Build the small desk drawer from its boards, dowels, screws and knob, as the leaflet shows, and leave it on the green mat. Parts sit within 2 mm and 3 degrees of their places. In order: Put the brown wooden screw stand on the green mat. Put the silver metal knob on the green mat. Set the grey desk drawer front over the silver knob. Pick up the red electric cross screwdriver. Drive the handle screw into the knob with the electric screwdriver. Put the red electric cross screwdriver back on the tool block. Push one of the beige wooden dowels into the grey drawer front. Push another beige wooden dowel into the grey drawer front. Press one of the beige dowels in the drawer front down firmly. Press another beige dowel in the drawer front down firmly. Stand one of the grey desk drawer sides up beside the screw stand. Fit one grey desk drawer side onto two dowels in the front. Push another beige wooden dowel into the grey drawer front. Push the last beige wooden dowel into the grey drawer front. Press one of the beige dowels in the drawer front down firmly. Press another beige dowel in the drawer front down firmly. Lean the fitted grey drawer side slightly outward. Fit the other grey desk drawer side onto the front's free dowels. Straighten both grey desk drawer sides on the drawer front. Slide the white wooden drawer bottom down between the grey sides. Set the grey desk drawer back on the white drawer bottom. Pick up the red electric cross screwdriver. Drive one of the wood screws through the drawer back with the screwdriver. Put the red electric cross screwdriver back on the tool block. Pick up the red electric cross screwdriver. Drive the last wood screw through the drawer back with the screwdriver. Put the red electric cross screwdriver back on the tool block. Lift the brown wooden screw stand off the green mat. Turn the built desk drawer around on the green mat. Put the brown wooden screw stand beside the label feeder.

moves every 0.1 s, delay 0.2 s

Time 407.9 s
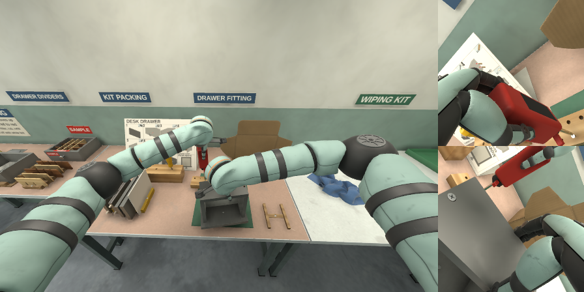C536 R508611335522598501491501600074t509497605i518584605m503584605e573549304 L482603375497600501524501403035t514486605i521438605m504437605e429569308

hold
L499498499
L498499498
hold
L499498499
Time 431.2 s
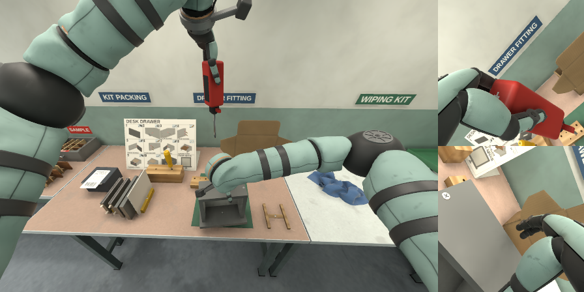C536 R508606334523597504488499599080t512482599i517600598m503597601e573546304 L492521352499600502496502400028t536481602i515438605m503444604e437518301

R503487495509487493500 L454498521500509501500
R503489494509487493500 L456499521501508500500
R503489494509487492500 L456499521501508500500
R503490494509487492500 L455498521501509500500
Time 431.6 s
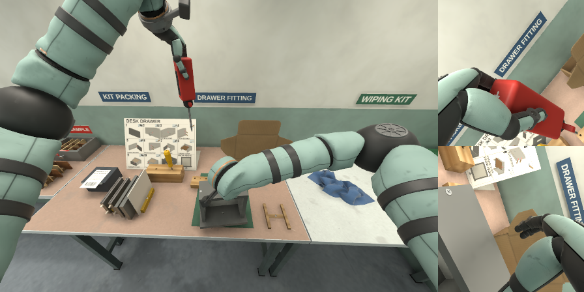C536 R509600333531593521469489594080t512482599i518597599m503598601e576542302 L472521362499600502483502402027t537481602i515438605m503445604e427525303

R503491494509487493500 L455498521501509501500
R504491495508487493500 L455499521501508501500
R504491495508487493500 L457500520501508500500
R504492494509487493500 L461510518501508500500
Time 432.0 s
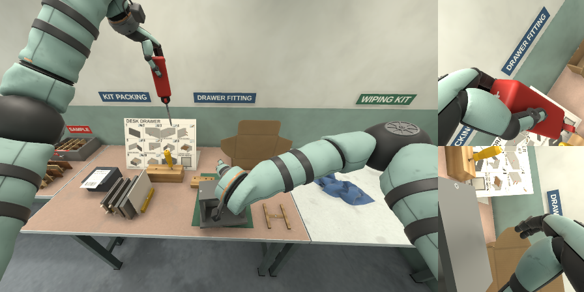C536 R511596332534585540448481584080t512482599i518597599m503598601e578540302 L451521373499600503470503405027t537481602i515438605m503445604e421528302

R504492494509487493500 L466522515501508501500
R504492494509486493500 L474534512501507501500
R504492495509487493500 L482542508501505501500
R504492495509487493500 L485546506501504500500
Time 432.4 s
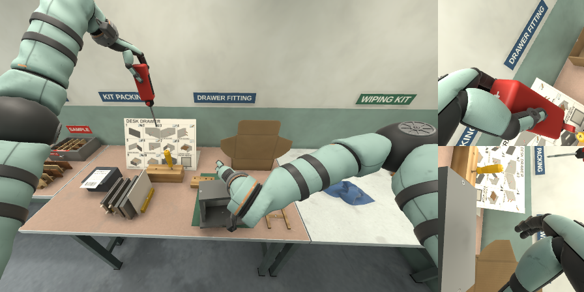C536 R512592330533574558430478568080t512482599i518597599m503598601e583540300 L434529382500600504458503409027t537481602i515438605m503445604e419529302

R504491495508487493500 L486546505500504500500
R504491496508487493500 L487545505500505500500
R503492498509487493500 L487544505500505500500
R502492501509487493500 L486545505500504500500
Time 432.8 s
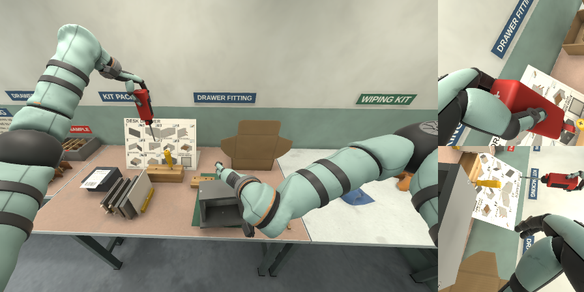C536 R513588329527562573416479549080t512482599i518597599m503598601e589538297 L427550385499600504452504412027t537481602i515438605m503445604e411544302

R501492504509487493500 L486546505500504500500
R502493503509486493500e512490491 L486546505501504500500
R503494502509486493500e513489490 L487545505501504500500
R505495501509487493500 L488541504500504500500
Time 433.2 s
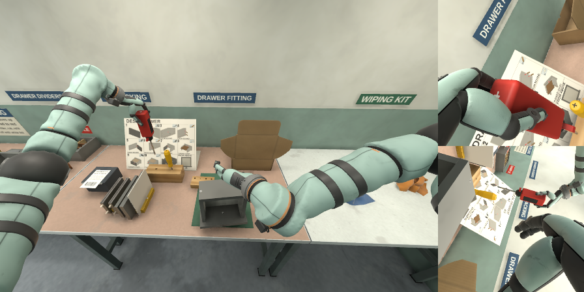C536 R513585331517549586406483528080t512482599i518597599m503598601e594536294 L420571389500600505446504416027t537481602i515438605m503445604e408555301

R506496501509487493500 L491536503500503500500
R507498499508487493500 L495527502
R509502496508487494500 L499519499500501501500
R511513492507489495500 L501509497
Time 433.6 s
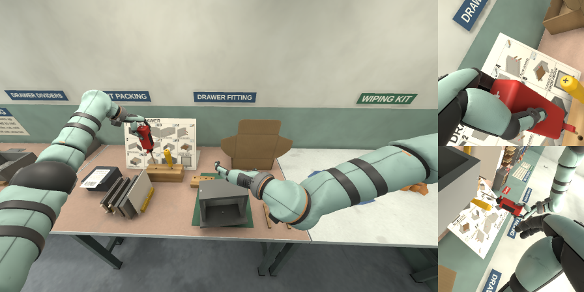C537 R514583332503535594401492506080t512482599i518597599m503598601e600532289 L415590391501600505442504419027t537481602i515438605m503445604e408562301

R513527489506491495500e513519496
R513536485504495497500e510528499
R512541482e508535501
R511543479e507539500 L501496498
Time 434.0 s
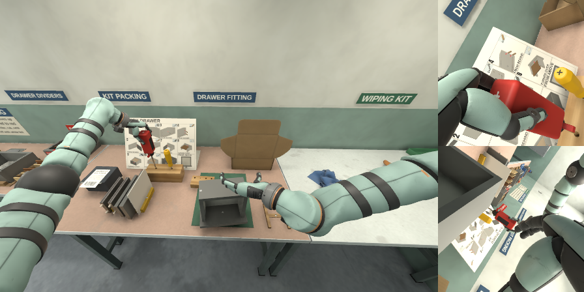C537 R519591329491526596400500490080t512482599i518597599m503598601e607536286 L415594391500600505441504419027t537481602i515438605m503445604e409565301

R511543478e505537499
R510540483e503533498
R509537489e501530497
R506529493e501522498
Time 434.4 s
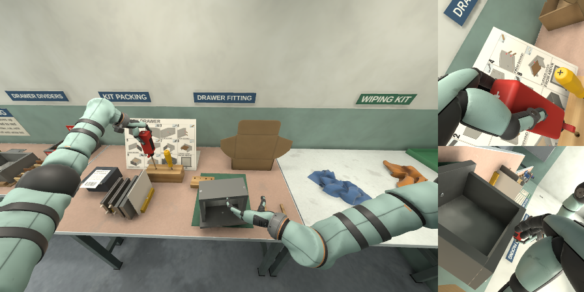C536 R523611321491525596400500490080t512482599i518597599m503598601e610553285 L415595392500600505441504419027t537481602i515438605m503445604e409565301

R505520495e499514499
R503510497
R501502498
hold
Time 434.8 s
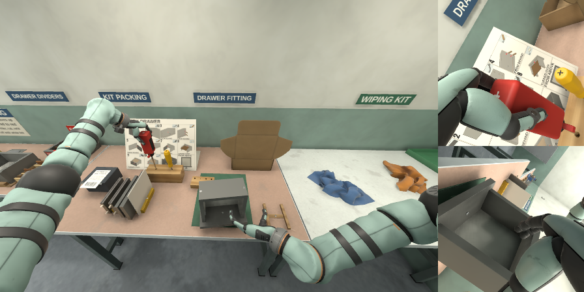C536 R526623318491525596400500490080t512482599i518597599m503598601e610564284 L415595392500600505441504419027t537481602i515438605m503445604e409565301

hold
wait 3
L502496497
L502495496
hold
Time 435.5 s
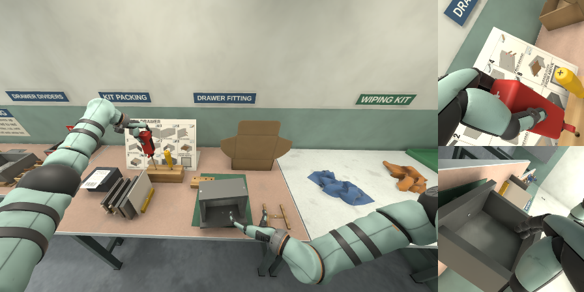C536 R526624318491526596400500490080t512482599i518597599m503598601e610565284 L415595392500600505441504419027t537481602i515438605m503445604e409565301

L501497497
hold
L501497499
L500498502
L499499503
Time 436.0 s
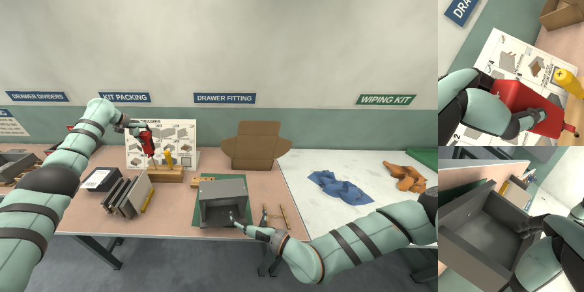C536 R526624318491526596400500490080t512482599i518597599m503598601e610565284 L415594392500600505441504419027t537481602i515438605m503445604e409565301

L500501501
L501501499
L501503497
L501507497
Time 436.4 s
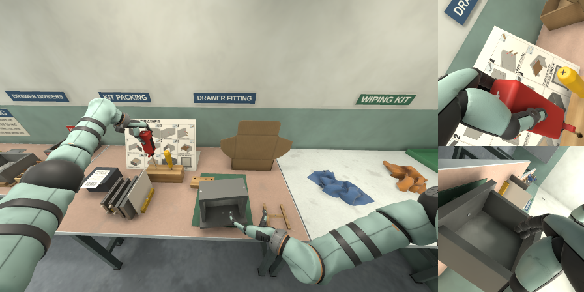C536 R526624318491526596400500490080t512482599i518597599m503598601e610565284 L415595393500600505441504419027t537481602i515438605m503445604e412562303

L500512497
L501515497
L502519497
L501521497
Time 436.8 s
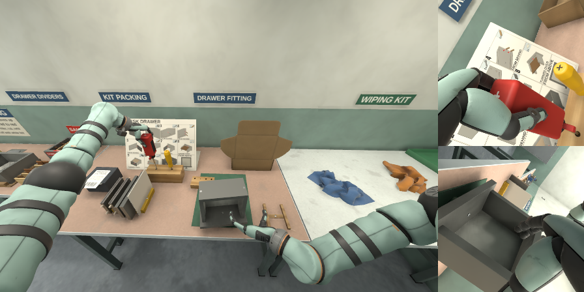C536 R526624318491526596400500490080t512482599i518597599m503598601e610565284 L414600393500600505441504419027t538481601i515438605m503445604e412564303

L501517497
L501512497
L501508497
L501504497
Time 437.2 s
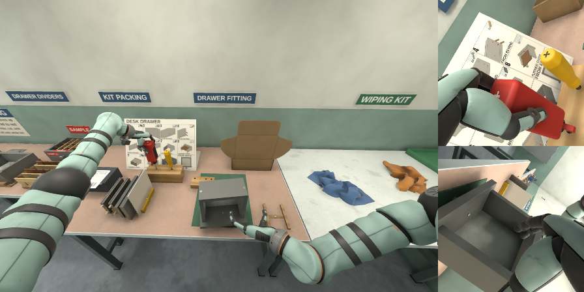C536 R526624318491526596400500490080t512482599i518597599m503598601e610565284 L415609393500600505441504419027t538481601i515438605m503445603e413569302

hold
hold
hold
L501497497t495478495i500516496m500505498
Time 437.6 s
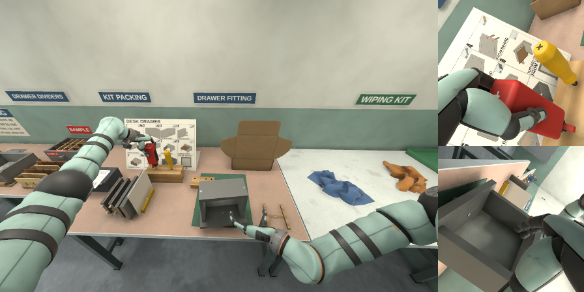C536 R526624318491526596400500490080t512482599i518597599m503598601e610565284 L415613393500600505441504419027t538481601i515438605m503445603e413570302

Lt501500500i500501500m500501500
Lt500501500i500499500m500499500
Lt499501500i501498500m500498500
Lt499501500i501498500m500497500
Lt498502500i500498500m500497500
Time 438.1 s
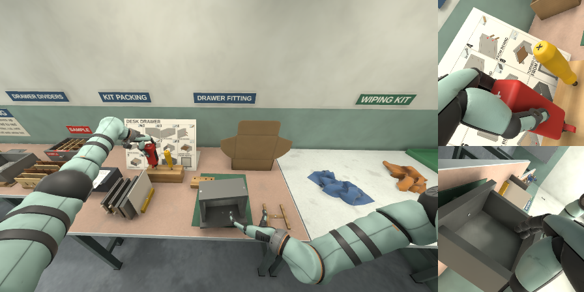C536 R526624318491526596400500490080t512482599i518597599m503598601e610565284 L415613393500600505441504419030t539483602i515437605m503445604e413570302

Lt494509501i501492500m500491501
Lt486513502i502487500m500486501
Lt481515502i502484500m500482501
Lt485515501i502485499m501481500
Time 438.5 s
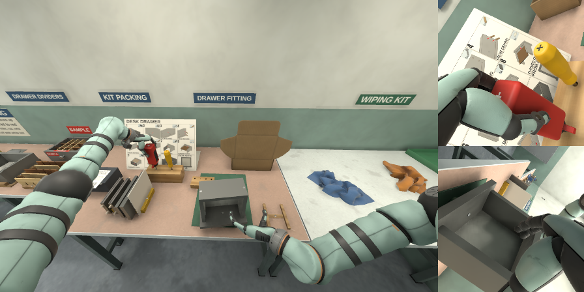C536 R526624318491526596400500490080t512482599i518597599m503598601e610565285 L414613393500600505441504419038t536487602i515433605m503440604e413570302

Lt489510500
Lt493506500i501497500
L501498498i500501500m500497500
hold
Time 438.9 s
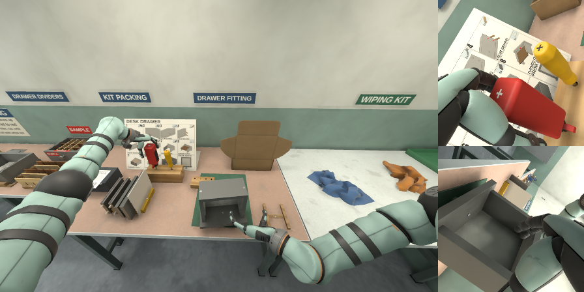C536 R526624318491526596400500490080t512482599i518597599m503598601e610565285 L414613393500600505441504419075t517504604i517415605m504418605e413570302

Li500501500
hold
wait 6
L501486497
L501473497
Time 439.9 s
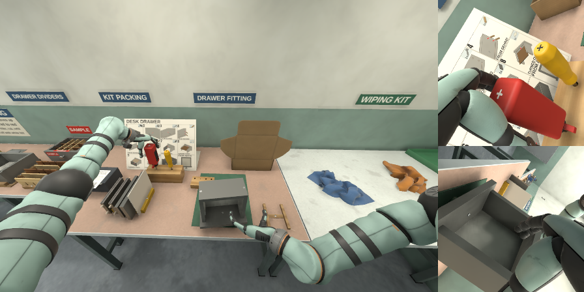C536 R526624318491526596400500490080t512482599i518597599m503598601e610565285 L415613393500600505441504419079t513507604i518415605m504415605e413569303

L501466497
L500465497
L500477498
L501491498
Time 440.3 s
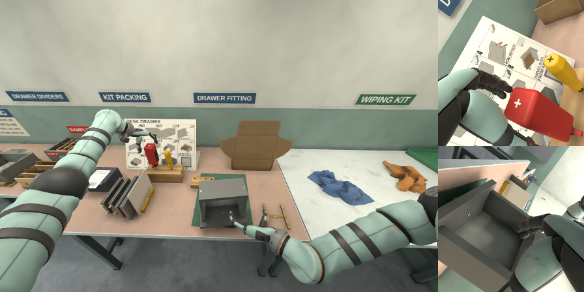C536 R526624318491526596400500490080t512482599i518597599m503598601e610565284 L415604393500600505441504419079t513507604i518415605m504415605e412567302

hold
hold
hold
hold
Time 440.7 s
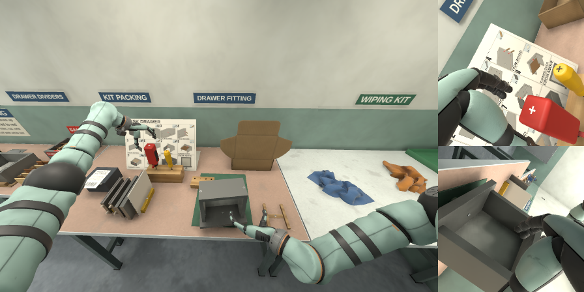C536 R526624318491526596400500490080t512482599i518597599m503598601e610565285 L415598393500600505441504419079t513507604i518415605m504415605e411564303

L510498490500497498500t500496501i500502501m500501501
L520498481499494497500t500487502i500508501m500505500
L529498473497492496500t500496501i500502501m500501500
L536498467496491495500t500488501i500508501m500504500e478523480
L540498464496490495500t499504499i500498499m499500500e480518481
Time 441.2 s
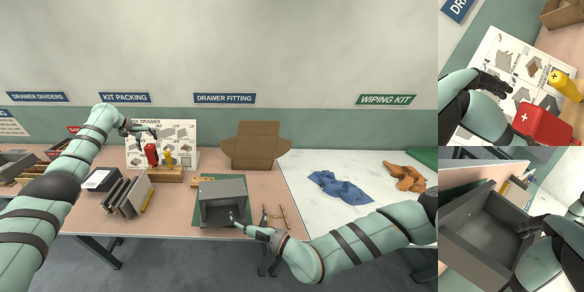C536 R526624318491526596400500490080t512482599i518597599m503598601e610565284 L419598390501600504445504416072t513502605i518418606m504417606e406572298

L542501465496489494500t500497500i500501500m500503500
L543508471495489494500t500507499i500496499m500499500
L543517479495490494500t500505499
L539527492496491495500i500498499
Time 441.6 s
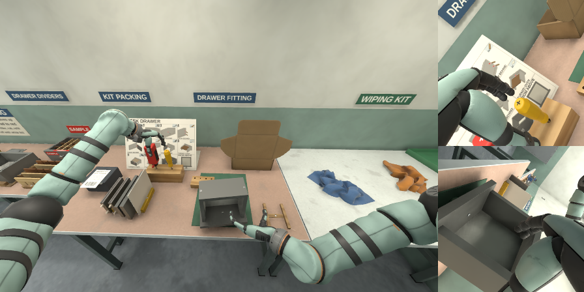C536 R526623318491526596400500490080t512482599i518597599m503598601e611564285 L435598375508600500459503409066t513498606i518421606m503419605e398580290

L535535502497492496500
L534537507498493496500
L533538508498493496500
L533538507498493497500
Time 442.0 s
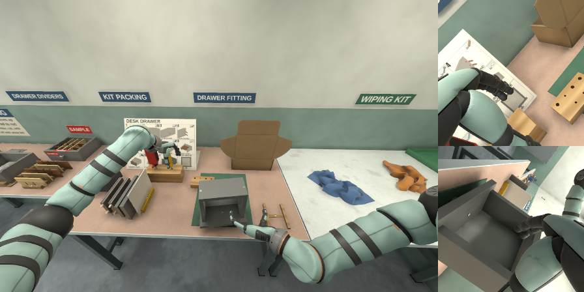C536 R526623318491526596400500490080t512482599i518597599m503598601e610564285 L453610371515599496473500404072t513503605i518419605m503418605e403588290

L532538507498493497500
L532539507498493497500
L531538507498493497500
L525530506499495497500
